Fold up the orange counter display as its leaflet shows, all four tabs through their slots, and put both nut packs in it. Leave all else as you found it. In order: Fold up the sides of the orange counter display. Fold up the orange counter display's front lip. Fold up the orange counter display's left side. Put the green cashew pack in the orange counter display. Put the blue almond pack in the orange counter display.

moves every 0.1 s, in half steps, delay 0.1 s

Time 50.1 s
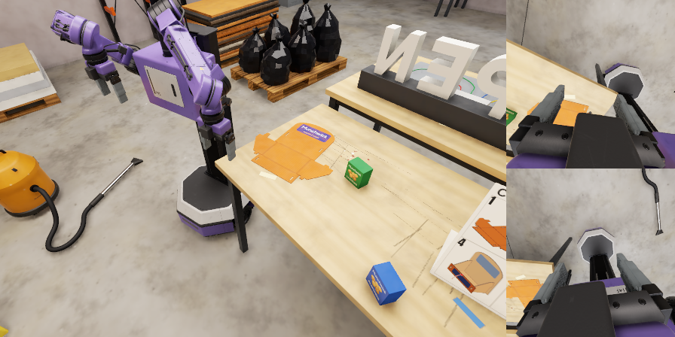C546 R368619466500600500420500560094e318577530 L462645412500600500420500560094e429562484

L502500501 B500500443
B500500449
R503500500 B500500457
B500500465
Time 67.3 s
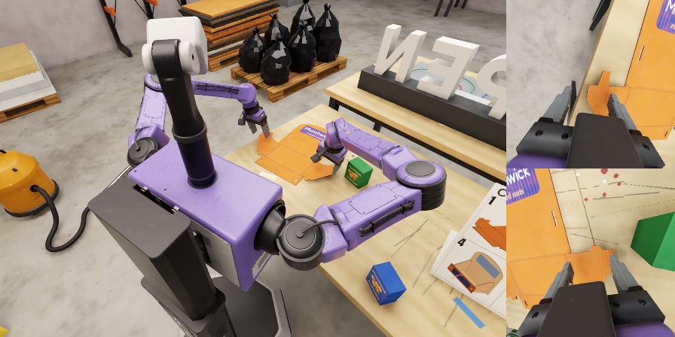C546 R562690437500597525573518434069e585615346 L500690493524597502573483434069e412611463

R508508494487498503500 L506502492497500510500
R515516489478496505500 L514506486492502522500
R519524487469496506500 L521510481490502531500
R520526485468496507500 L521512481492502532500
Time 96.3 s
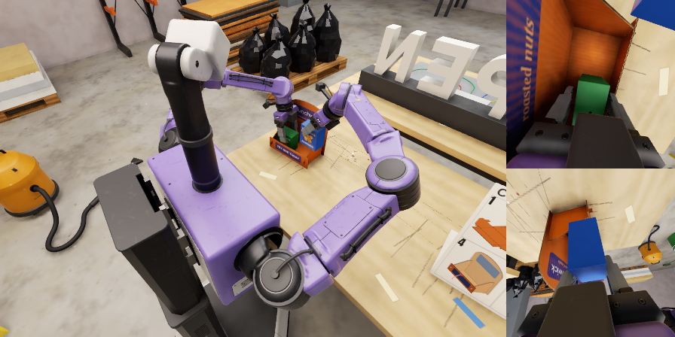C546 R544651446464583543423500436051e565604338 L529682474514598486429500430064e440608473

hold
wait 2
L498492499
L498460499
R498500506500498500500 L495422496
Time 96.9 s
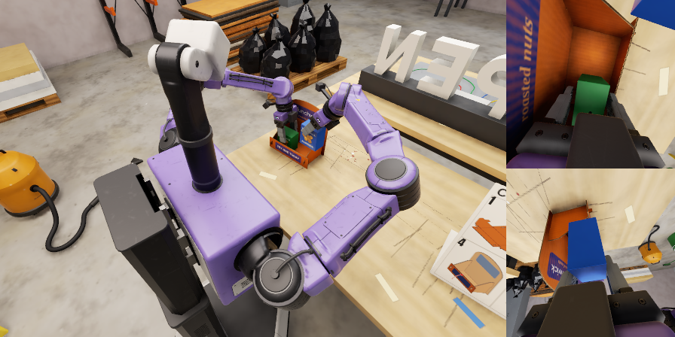C546 R544651446464583543423500436051e565604338 L529682474514598486429500430064e440608473

R491506542500494500500 L485396487
R483514580500488500500 L467394478
R481518596500486500500 L436414480
R481518586501490498500 L411436491e407516496
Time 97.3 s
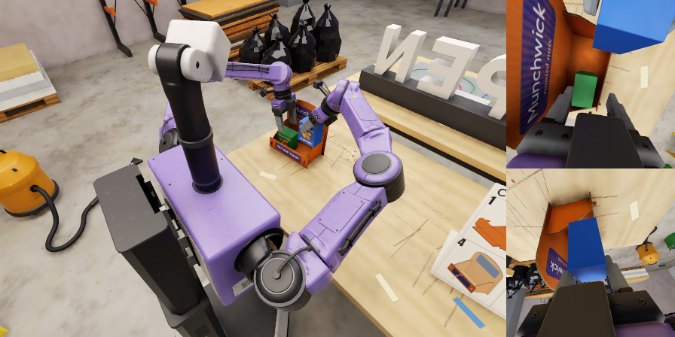C546 R542652454461583541426499432051e561607345 L526665472515598486429501429064e436603471

R488510552501494498500 L406460497
L423472499
L454486499
L480494499
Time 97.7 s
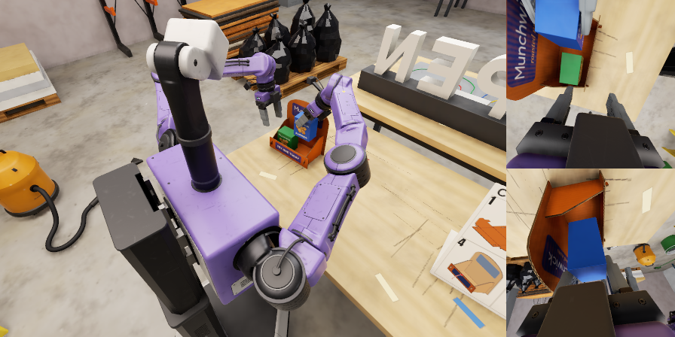C546 R540654463460583539429500429051e549613358 L511657472515598486429501429064e420607470

R503500500
hold
L498500499500500500500
hold
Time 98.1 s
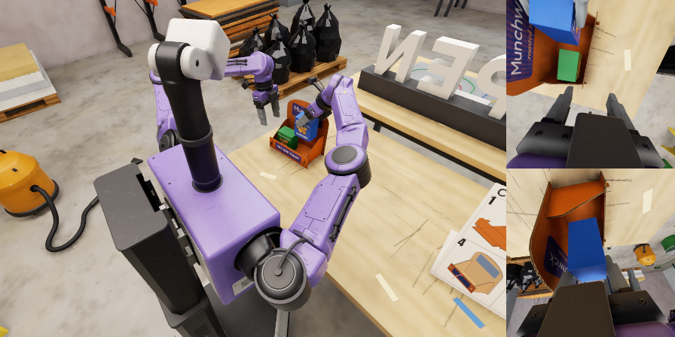C546 R541654463460583540429500429051e549613358 L510657472514598486429500430064e418608470

hold
L500500500
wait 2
R500498497
hold
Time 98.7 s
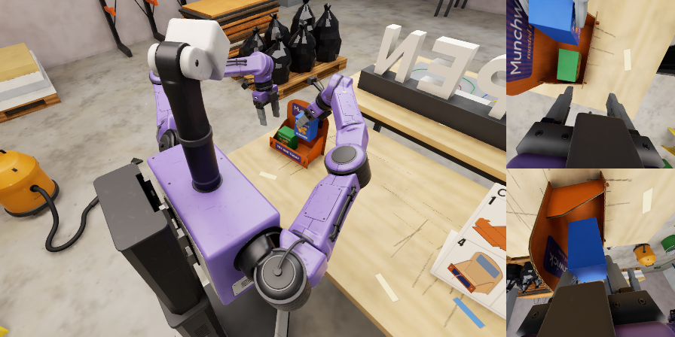C546 R540654463460583540429500429051e549613359 L510657471515598486429500429064e418608470

hold
hold
hold
R498542499
R497586500500502500500
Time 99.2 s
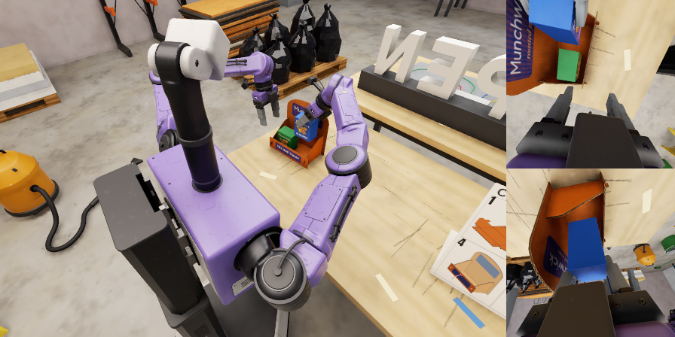C546 R540654463460583540429500429051e549613358 L510657471515598486429500429064e418608470

R497622500
R499622502
R500598500500502500500
R498570499
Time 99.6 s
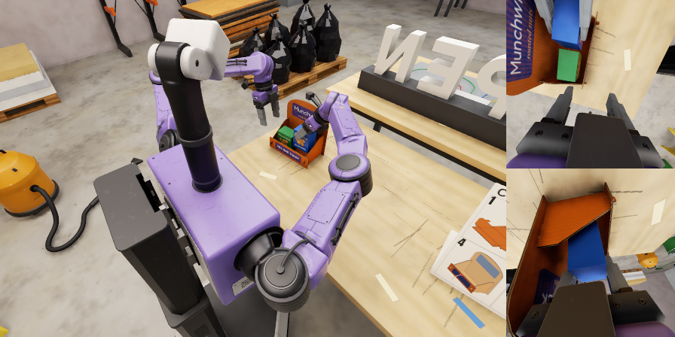C546 R540672463460583540429499430051e552621358 L510657471515598486429500429064e418608470

R500540497
R501524498
R503510500
R500508500500500500513
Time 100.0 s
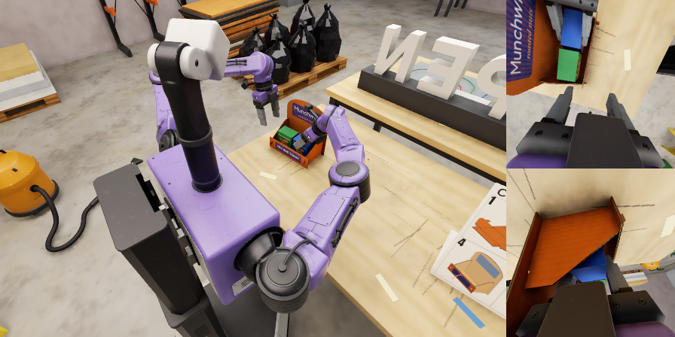C546 R540681463461583540428500431051e552626358 L510657471515598486429500429064e418608470

hold
L502500501
hold
R501492498
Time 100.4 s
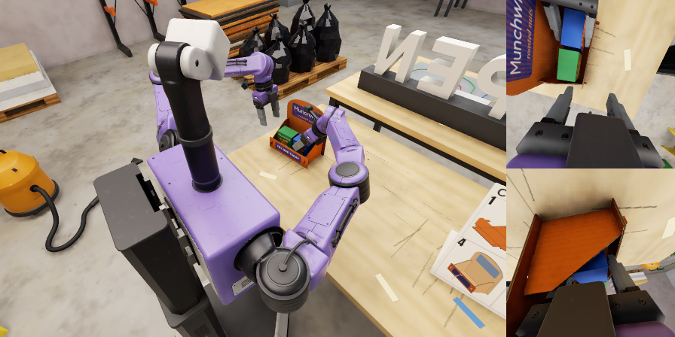C546 R540682463460583540428499430064e552626358 L510657472515598486429500429064e418608470

R501458498e498468499
R498422496e502450494
R487394484
R473394464
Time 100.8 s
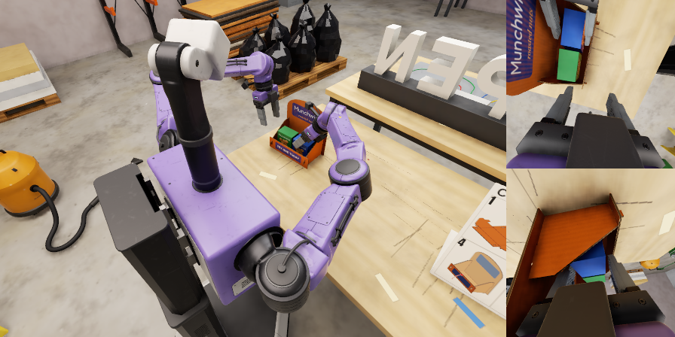C546 R540676463461583540428500431064e552622358 L510657472515598486429500429064e418608470

R464410437
R462432414
R468454411
R474468424
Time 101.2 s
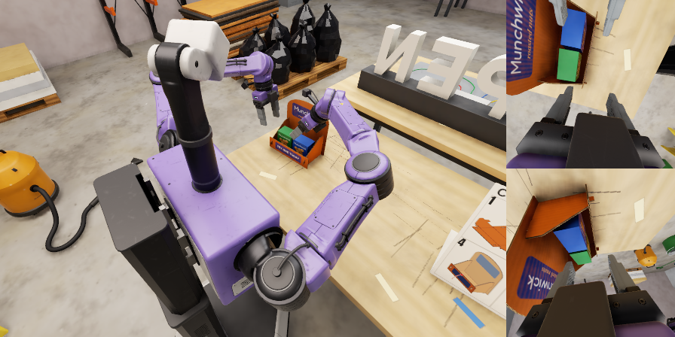C546 R535660454461583541428500431064e560610348 L510657472515598486429500429064e418608470

R483482455
R491492480
hold
hold
